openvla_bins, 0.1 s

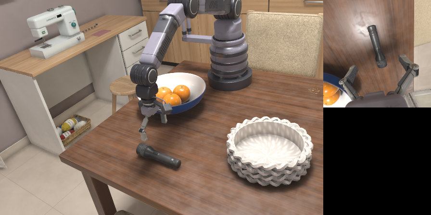R -21 76 944, 15 84 52, -58 50 -65, 92. Camera 678, -15 -84 -52

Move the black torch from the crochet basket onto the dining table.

128 128 128 128 128 128 255
